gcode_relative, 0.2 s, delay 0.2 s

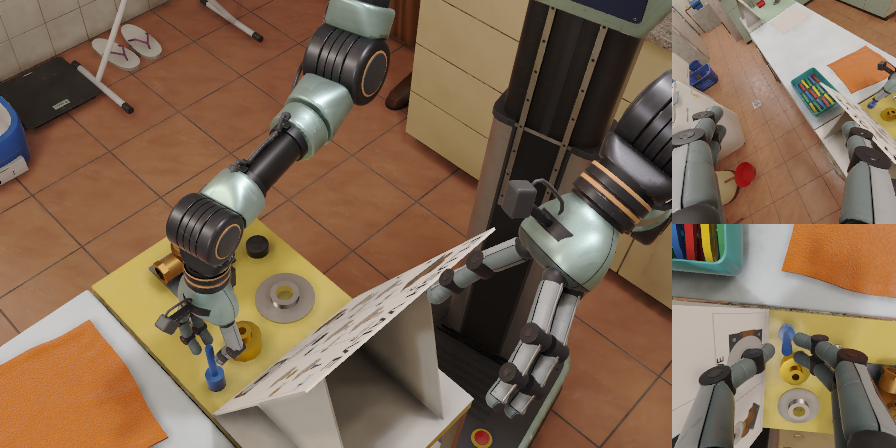R 582 -205 108, 13 1 -99, -4 -100 -1, 20, tips 0 -19 145, 12 18 147, -12 18 147. L 590 153 485, 70 -28 -66, -60 -72 -34, 126, tips 0 75 145, 12 -74 147, -12 -74 147. Base. Camera 938 245 1036, -53 -36 -77, -57 82 1

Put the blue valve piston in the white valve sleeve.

T1 G91 G1 X0.6 Y0.2 Z-4.1 A0.2 B2.6 C0.0 S19.6
